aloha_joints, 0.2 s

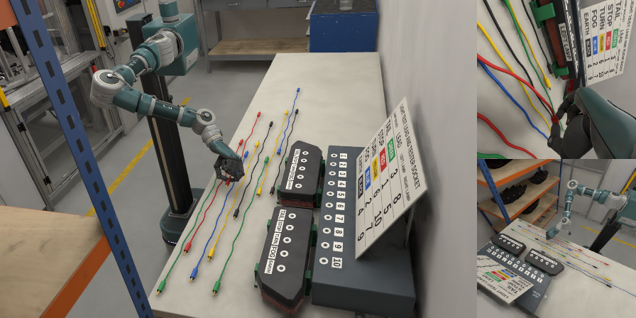R joints 87 97 -117 114 14 -53 46, 415 -544 50, 0 -63 -78, 100 -5 4, 1, tips 18 36 106, 18 59 108, 7 45 63, -10 43 56, -22 41 51. Torso joints 716. Base. Camera 776 -1452 788, -27 79 -55, 96 27 -10
[1.526, 1.688, -2.043, 1.993, 0.249, -0.924, 0.809, 0.01, 0.018, 0.036, 0.106, 0.018, 0.059, 0.108, 0.007, 0.045, 0.063, -0.010, 0.043, 0.056, -0.022, 0.041, 0.051, 0.716, 0.000, 0.000, 0.000]

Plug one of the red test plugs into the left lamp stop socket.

[1.577, 1.626, -1.945, 1.927, 0.545, -0.874, 0.784, 0.00, 0.020, 0.052, 0.096, 0.022, 0.042, 0.097, 0.007, 0.044, 0.063, -0.010, 0.043, 0.056, -0.021, 0.041, 0.051, 0.716, 0.000, 0.000, -0.001]
